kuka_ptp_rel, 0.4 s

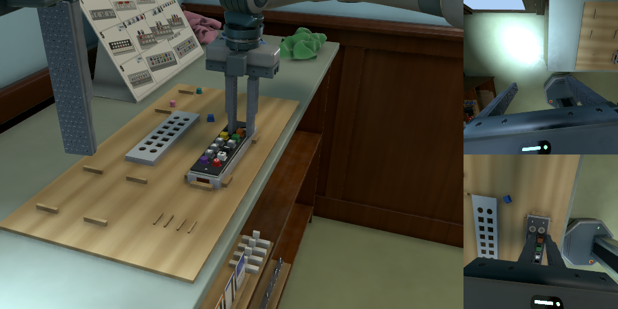R joints 81 62 -82 123 -94 92 -20, 494 -322 48, 0 0 -100, -99 15 0, 26. L joints 113 48 -87 107 -69 104 -118, 540 260 283, 0 0 -100, 0 -100 0, 128. Torso joints 596. Base. Camera 358 489 459, 16 -85 -50, -98 -19 1

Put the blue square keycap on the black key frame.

R: PTP_REL {A1 1.03, A2 0.04, A3 0.17, A4 0.16, A5 1.03, A6 0.61, A7 0.16}
R: GRIP(19.0)
L: PTP_REL {A1 -0.39, A2 0.17, A3 -0.16, A4 0.41, A5 -0.35, A6 -0.41, A7 0.09}
SET_torso({t1 4.8})
